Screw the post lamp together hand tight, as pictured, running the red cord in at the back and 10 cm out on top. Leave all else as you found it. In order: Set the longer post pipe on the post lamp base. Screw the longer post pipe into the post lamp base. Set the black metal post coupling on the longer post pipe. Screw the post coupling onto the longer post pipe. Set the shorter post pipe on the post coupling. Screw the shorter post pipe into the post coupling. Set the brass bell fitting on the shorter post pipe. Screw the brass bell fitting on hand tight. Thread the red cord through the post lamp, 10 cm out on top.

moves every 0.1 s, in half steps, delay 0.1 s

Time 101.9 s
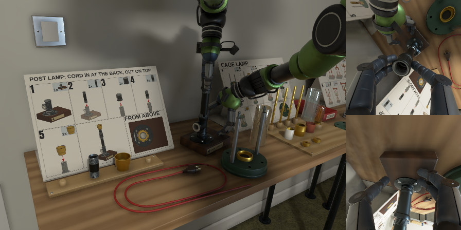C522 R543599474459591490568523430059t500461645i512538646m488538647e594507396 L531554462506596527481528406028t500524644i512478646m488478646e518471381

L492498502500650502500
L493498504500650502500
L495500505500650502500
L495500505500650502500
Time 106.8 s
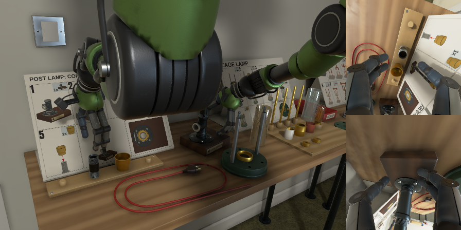C522 R543599474459591490568523430060t500461645i512538646m488538647e594507396 L451584406501600500431501572062t500541645i512461647m488461647e499515316

Ri500522500
L500506500500500502500
hold
hold
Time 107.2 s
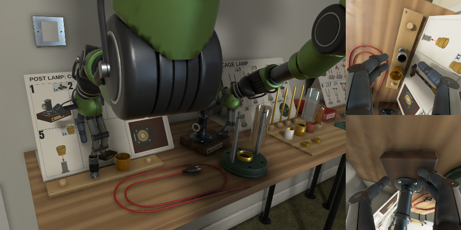C522 R543599474459591490568523430060t500461645i512538646m488538647e594507396 L450587406500600500431500573062t500541645i512461647m488461647e499515316

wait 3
L504500501
hold
L504500501
hold
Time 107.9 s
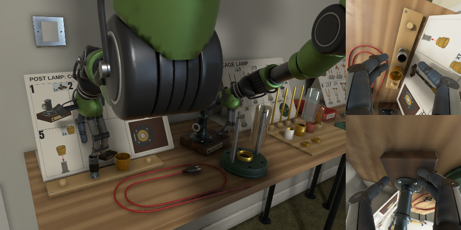C522 R543599474459591490568523430060t500461645i512538646m488538647e594507396 L451587406500600500431500573062t500541645i512461647m488461647e499515316

hold
L504520501500502500500t500492501i500508500m500508500
L504542501t500488501i500512500m500512500
Ri500522501 L504564501t500488501i500512500m500512500
L504574501500502500500t500488500i500513500m500513500
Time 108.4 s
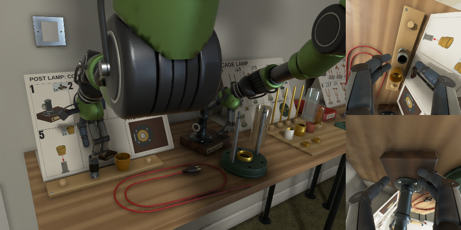C522 R543599474459590490568524430060t500461645i512538646m488538647e594507396 L451591406500600500432500573046t500532646i512469647m488469647e499515317

L502572502t500487500i500513500m500513500
L502562502t500491497i500507498m500507498
L502542500t500497500i500503500m500503500
L502522500t500493498i500506498m500506498
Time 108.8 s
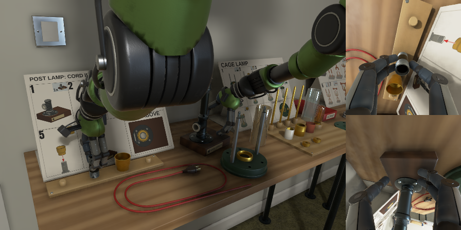C522 R543599474459591490568523430060t500461645i512538646m488538647e594507396 L451602406500600499432501574021t500519645i512481646m488481646e498514320

L502510500t500486496i500511497m500511497
Li500512496m500511496
Li500510497m500509497
Li500511497m500509497
hold
Lt500488495
